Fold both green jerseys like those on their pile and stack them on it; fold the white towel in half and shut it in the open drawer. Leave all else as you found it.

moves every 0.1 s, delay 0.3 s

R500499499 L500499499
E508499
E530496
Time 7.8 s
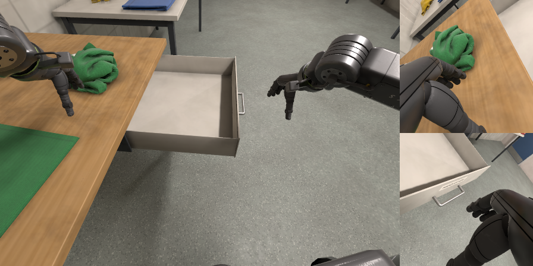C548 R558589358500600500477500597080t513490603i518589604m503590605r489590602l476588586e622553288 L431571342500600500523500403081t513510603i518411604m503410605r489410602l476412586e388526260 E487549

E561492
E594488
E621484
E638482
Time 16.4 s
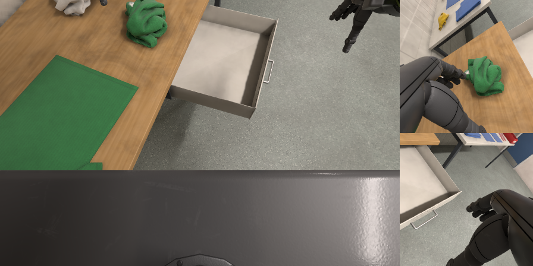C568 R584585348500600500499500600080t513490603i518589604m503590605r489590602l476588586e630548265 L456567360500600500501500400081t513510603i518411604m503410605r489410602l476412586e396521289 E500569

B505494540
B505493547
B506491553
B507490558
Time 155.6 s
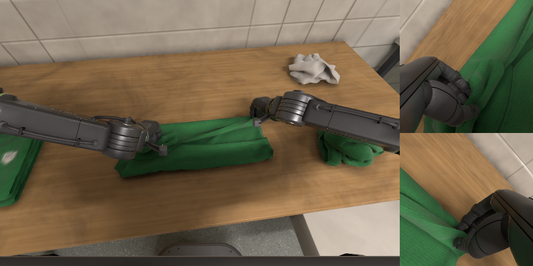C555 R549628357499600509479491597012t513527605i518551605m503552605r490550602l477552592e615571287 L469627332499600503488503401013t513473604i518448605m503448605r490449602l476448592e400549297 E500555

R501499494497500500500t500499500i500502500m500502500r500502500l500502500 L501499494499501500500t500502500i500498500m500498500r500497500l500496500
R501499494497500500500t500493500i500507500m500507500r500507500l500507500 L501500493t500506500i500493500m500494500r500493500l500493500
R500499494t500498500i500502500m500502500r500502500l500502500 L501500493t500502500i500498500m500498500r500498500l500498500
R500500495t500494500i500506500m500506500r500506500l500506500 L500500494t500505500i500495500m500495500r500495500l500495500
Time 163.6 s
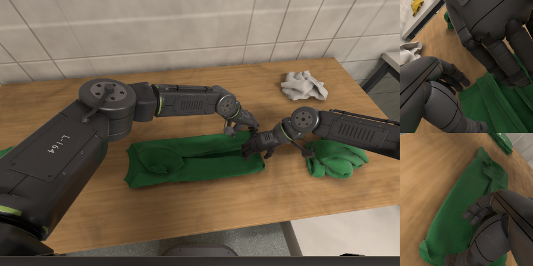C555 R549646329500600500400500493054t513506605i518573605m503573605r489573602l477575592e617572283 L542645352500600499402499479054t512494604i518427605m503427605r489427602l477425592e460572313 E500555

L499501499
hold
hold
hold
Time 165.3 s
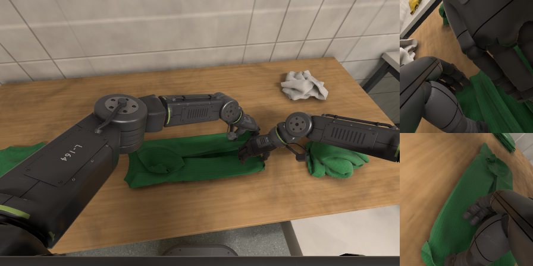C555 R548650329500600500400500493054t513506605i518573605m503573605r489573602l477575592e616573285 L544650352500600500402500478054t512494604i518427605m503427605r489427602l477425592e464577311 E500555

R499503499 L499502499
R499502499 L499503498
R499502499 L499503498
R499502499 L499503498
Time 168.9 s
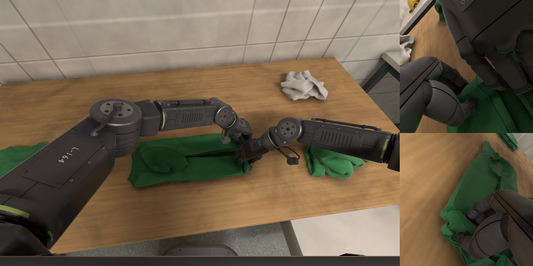C555 R543655329500600500400500493005t514535601i518552604m503553604r489553602l477553592e613576287 L540654352500600500402500478004t513462599i517447604m504445603r490446602l477444592e460580311 E500555

Rt502517492i500486495m501494498l500498500 L495503499r500504500l500503500
R497502499t502519491i500484495m501494498r500498499 L495503499t502482491i499517494m500507498l500503500
R497502499t502520490r500498499 L495503498r500503500
R496502498t502521490i499484494m500493498r500497499l500499500
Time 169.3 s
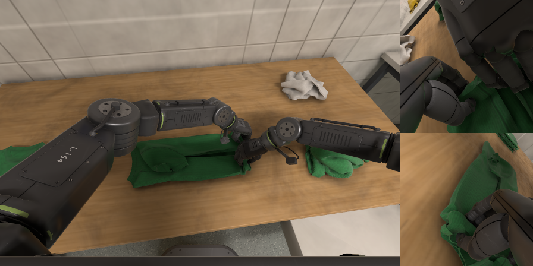C555 R543655329500600500400500493004t514535601i517552604m503552604r489550603l477551592e612576288 L540654352500600500402500478003t514463600i518447605m503447604r490449602l477448592e460580311 E500555

R496503498t502522489i498483493r500497500l500498500 L496502498t502481490i499518494m500507498r500503500l500502500
R496503498m500492497 L495502498
R496502499r500497500 L495503498m501508498
L495503499t503480489i500519492r500503499l500501500
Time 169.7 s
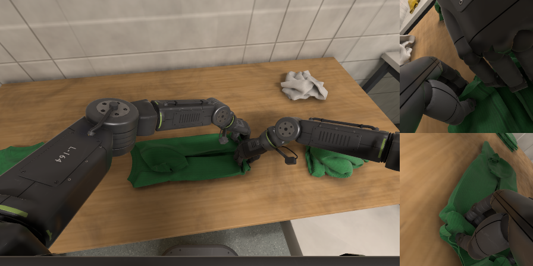C555 R542654329500600500400500493004t514535601i519551605m504551604r489549602l477550592e612576288 L539654352500600500402500478002t514462601i517447605m503448604r489450603l477450592e459580311 E500555

R497502499i501482493 L495503499t503479489m501508497l500501500
hold
Rt503523489l500499500
Rm500492497 Li501519493l500501500
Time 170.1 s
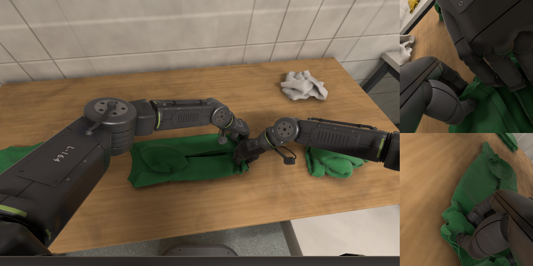C555 R541654329500600500400500493003t514535601i516552605m503550604r489547603l477548592e612576288 L538654351500600500402500478001t514462601i516448605m504450605r489452603l477452592e458580312 E500555

Rt502523488r501498499 L498502498r500502500
Rr501497499
Ri497481492l500499500 Lt502478488m500508497r500503499
Lm500509497l500501500
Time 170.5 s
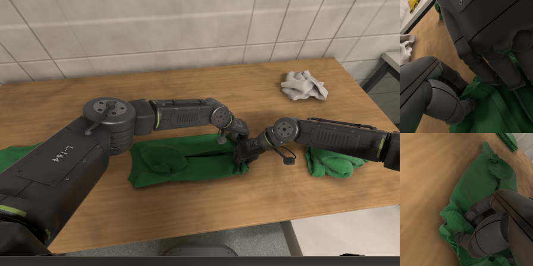C555 R541654329500600500400500493003t515535602i519552606m503551605r489548603l477547592e612576288 L538654351500600500402500478001t515462601i519449606m504449605r489453603l477453592e457580312 E500555

hold
R499502499t503523488 Li497519492
Lm500509496r501502500
Lt501477487
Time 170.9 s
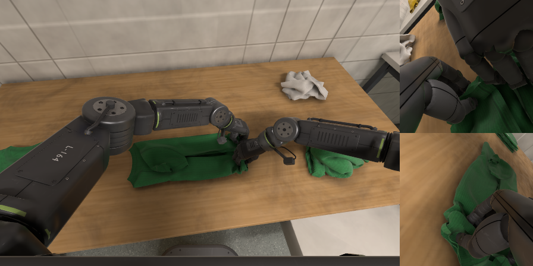C555 R541654329500600500400500493003t513536602i513552605m503550605r490546603l476546592e612576288 L538654351500600500402500478001t516463602i520449606m504450605r489454602l476454592e457579312 E500555

Rm501492497 Ll500501500
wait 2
Lr500502499
L499503498
hold
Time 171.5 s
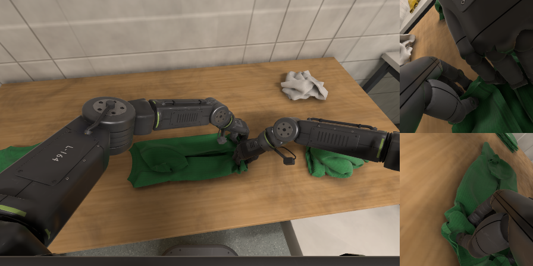C555 R541654329500600500400500493002t513536602i513552605m503549605r490546603l476546592e612576288 L538654351500600500402500478000t517463602i523450606m503450605r489455602l476455592e457579312 E500555

hold
R499499499 L498500498r500501500
R498495499 L498497498
R497489498i504480493 L497491498
R496483497 L496485498
R495478496t503524487r500498500l500499500 L494479497
R494476496m501491496r500497500 L492476497
R492475497500499499500m501490496 L491475497
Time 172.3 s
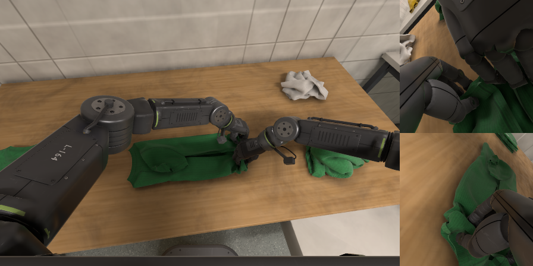C555 R540652328500600500400500493002t515536602i518552606m503549605r490546603l476546592e612575287 L537652351500600500402500478000t517463602i523450606m503450605r489456603l476455592e456577312 E500555

R490475497t500526486r500497499l500499500 L490476498500500499500
R488476498500500498500 L489475498500500498500e483484504
R487476498500500497500i493481492m500490495 L487476497500500497500e481485503
R485476497500500496500 L485476496500500497500e479486502
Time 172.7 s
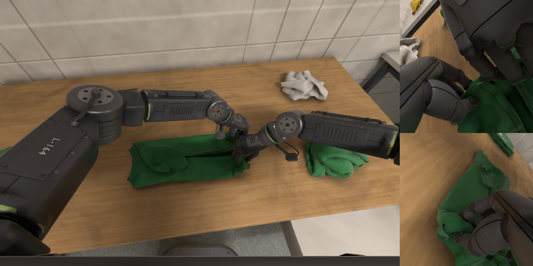C555 R538644327500600500400500492002t517535603i524550606m504550606r489545603l476545592e614571288 L535644350500600500402500478000t517463602i523450606m503450605r489456603l476455592e450572314 E500555

R483477496500500496500l501499500 L483477496500500496500e475487500
R482478496500500496500r500497499 L482478497500500496500e475490499
R482480496500500497500t500527485 L482479497500501496500
R481481496500500497500e489490514 L481480496500501497500
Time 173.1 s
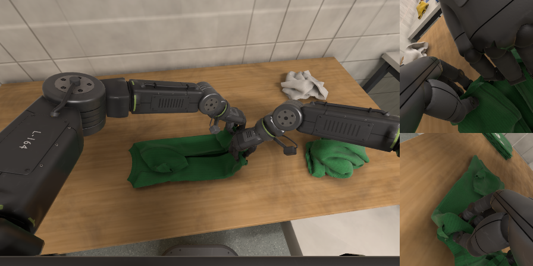C555 R534636327504600501400504492002t517534603i524549606m504550606r489545603l476545592e612568291 L531636350503600501403503478000t517463602i523450606m503450605r489456603l476455592e443566315 E500555

R480481496500500497500e488488515 L480481496501500497500
R479481496501500497500e487489515 L479482496501500497500
R478482496501500497500 L478483496500500497500
R477484496501500497500m500490495 L477483495500500497500
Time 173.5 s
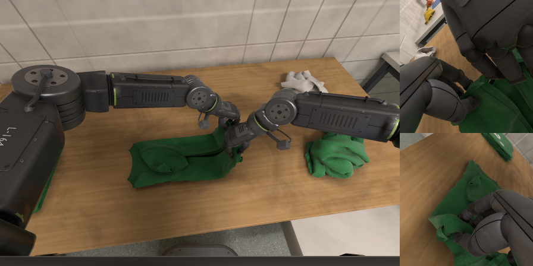C555 R528629326508600501401508492002t517534603i524549606m504549606r489544603l477544592e609564295 L525629349507600501403507479000t517463602i523450606m503450605r489456603l476455592e434562314 E500555

R476485496 L477485495500500497500
R476487495500500497500 L476487495500500497500
R476488495 L476489495500500497500
R475490495501500497500 L475490496500500497500
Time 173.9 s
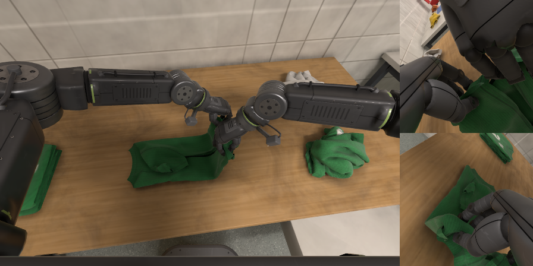C555 R521623325512599502401512493002t517534603i524549606m503549606r489544603l477544592e604561300 L517623348511599502403511478000t517463602i523450606m503450605r489456603l476455592e425560311 E500555

R475491495501500497500 L475491496500500497500
R474492495501499497500 L475492496500501497500
R474493496500500497500 L475493495500501497500e477500487
R475494496500500497500 L475494495500500497500
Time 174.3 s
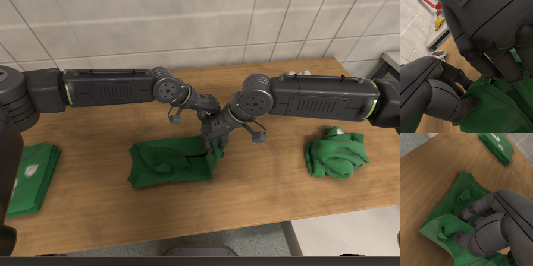C555 R513619323515599502401515493002t517534603i524549606m503549606r489544603l477544592e597560305 L509619347515599502404515478000t517463602i523450606m503450605r489456602l476455592e416560307 E500555

R477495496500500497500 L476495495
R481496496e480493510 L480496496500500498500
R485498496501500499500e485496507 L485498497
R491499497501500499500 L491499498500500499500
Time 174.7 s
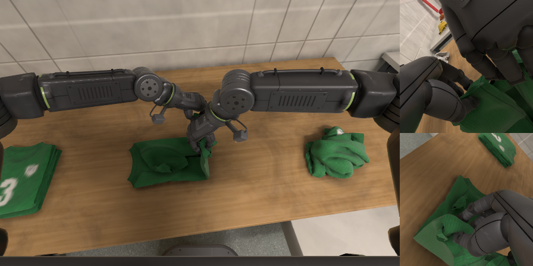C555 R504617322519598502402519492002t517534603i524549606m503549605r489544603l477544592e589558310 L501617345519598503404519478000t517463602i523450606m503450605r489456602l476455592e408560303 E500555

hold
R500499499
hold
hold
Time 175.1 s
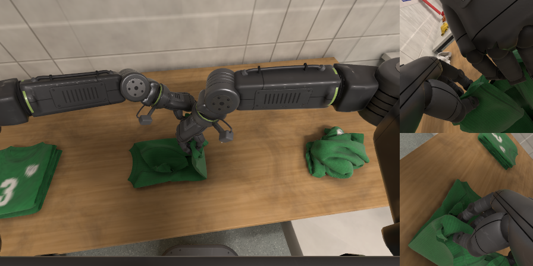C555 R499616321521598503402521492002t517534603i524549606m503549605r489544603l477544592e585557312 L496617345520598503404520479000t517463602i523450606m503450605r489456602l476455592e405561300 E500555

hold
hold
R501500498 L502500499
hold
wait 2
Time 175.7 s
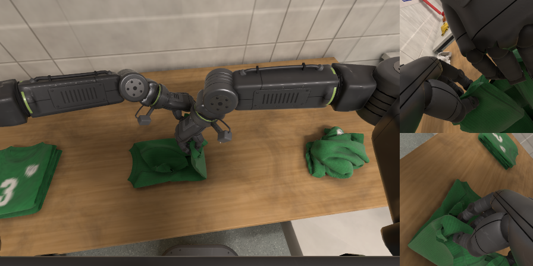C555 R499616321521598503403521492002t517534603i524549606m503549605r489544603l477544592e585557312 L496617345520598503404520478000t517463602i523450606m503450605r489456602l476455592e404561300 E500555

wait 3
R497500500 L497499499
R494500500 L493500500501500499500
R488501500500500499500 L488501500
R484503500 L484502501501500498500
R481504501501500498500 L481504501
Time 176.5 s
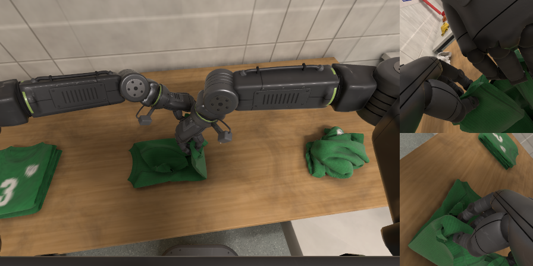C555 R499617321521598503403521492002t517534603i524549606m503549605r489544603l477544592e584557312 L495617345520598503404520478000t517463602i523450606m503450605r489456602l476455592e404561300 E500555

R479505501501500498500 L478505501500500498500
R478506501 L478506501500500498500
R478507500501500498500 L478507500500500498500
R479507499 L479507499501500498500
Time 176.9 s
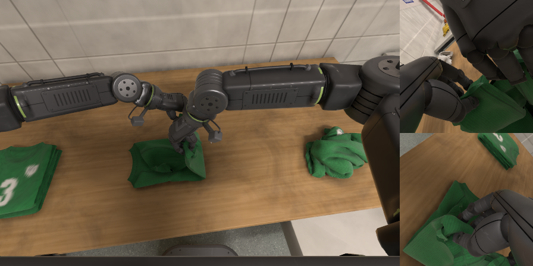C555 R493618322523597503403523492002t516534603i524549606m503549605r489544603l477544592e577558315 L490618345522597504405523479000t517463602i523450606m503450605r489456602l476455592e400564296 E500555

R480508498501500498500 L480507498501500498500
R481509497 L480509497501500498500
R481510496500500498500e476502503 L481510497500500498500
R482511496500500498500 L481511497500500498500e492506489
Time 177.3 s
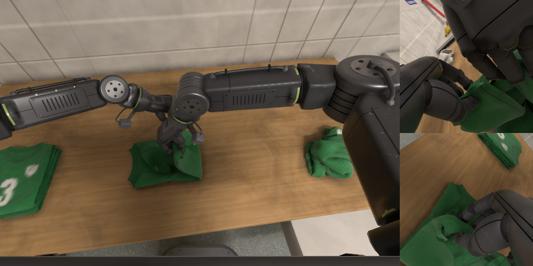C555 R486620322525597504403525492002t516534603i524549606m503549605r489544603l477544592e571559316 L483620346525597504405525479000t517463602i523450606m503450605r489456602l476455592e397566292 E500555

R482512496501500498500t501528485 L481512497500500498500
R482513496501500498500 L482513497501500498500
R482514496501500498500 L483515496501500498500
R483515497 L483516496500500498500
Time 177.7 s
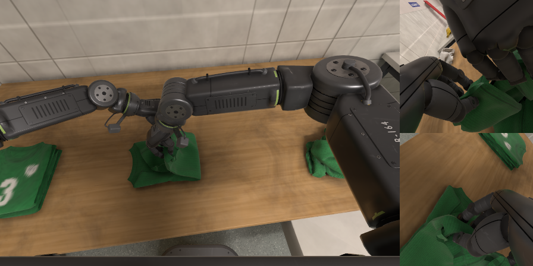C555 R479624321528596504404528492002t516534603i524549606m503549605r489544603l477544592e560560317 L475624345528596504406528479000t517463602i523450606m503450605r489456602l476455592e393569287 E500555

R484516497501500499500 L484516497
R486517497m501490495 L486517497
R487517497 L487516497
R488517496500500500500 L487517497501500500500
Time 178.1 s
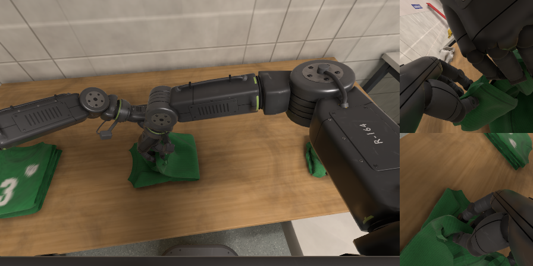C555 R473628321530595504405530493002t516534603i524549606m503549605r489544603l477544592e554563317 L470628344530595505407530479000t517463602i523450606m503450605r489456602l476455592e392572283 E500555

R488517496e485517495 L488517497
R489518497e488523493 L489519497
R490519497e490528491 L490520497
R491519497e491528490 L491519498
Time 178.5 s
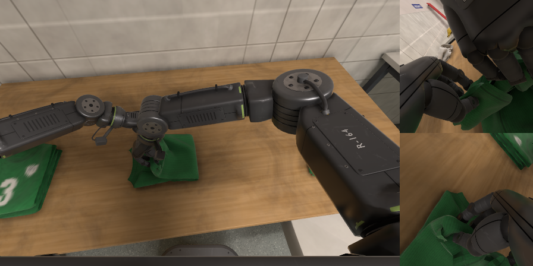C555 R468635320531595504405531493002t516534603i524549606m503549605r489544603l477544592e547568315 L464635343531595505407531479000t517463602i523450606m503450605r489456602l476455592e391576280 E500555

R493518498e492528489 L492517498
R494514498e493523490 L494514498
R496511498e495518492 L496510499
L499506499
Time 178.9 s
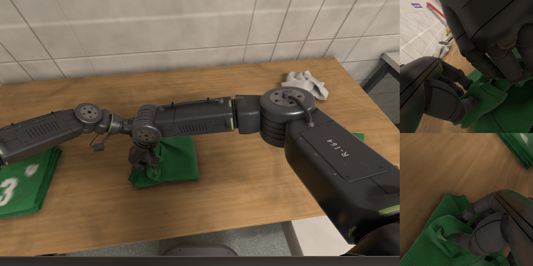C555 R464641319531595504405531493002t516534603i524549606m503549605r489544603l477544592e545575313 L461641343531595505407531479000t517463602i523450606m503450605r489456603l476455592e391578279 E500555

L500502499
R501500499
hold
hold
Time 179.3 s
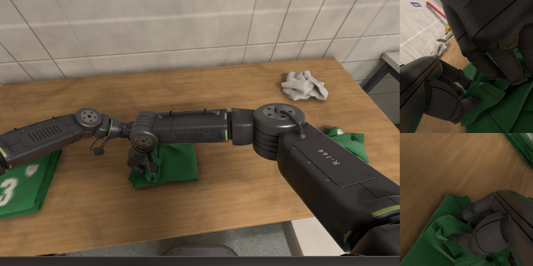C555 R462646319531595504405531493002t516534603i524549606m503549605r489544603l477544592e543582310 L459646343531595505407531479000t518463602i523450606m503450605r489456603l476455592e392580279 E500555

hold
R501500499500500502500 L501500499500500502500
R502500499500500504500e507509497 L502500499499500504500
R503500499499500506500e512514495 L503500499499500506500
R504500499499500508500 L504500499499500508500
R504501499499500510500 L504501499498500509500
